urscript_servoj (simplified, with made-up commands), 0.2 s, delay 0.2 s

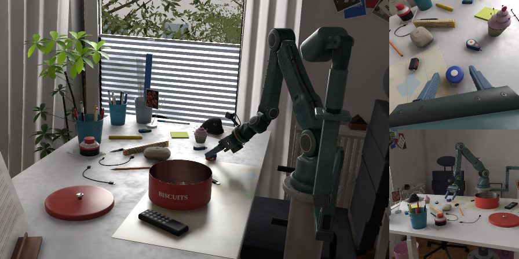R joints 55 38 140 -36 -35 129, 355 -261 34, 74 -21 -64, -27 -96 0, 70. Camera 109 1374 658, 18 -93 -31, -98 -21 5
servoj([0.9618, 0.6719, 2.4469, -0.6348, -0.6142, 2.2531])
rq_move(94)

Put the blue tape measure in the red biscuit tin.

servoj([0.9418, 0.7266, 2.4139, -0.6320, -0.6439, 2.2579])
rq_move(161)
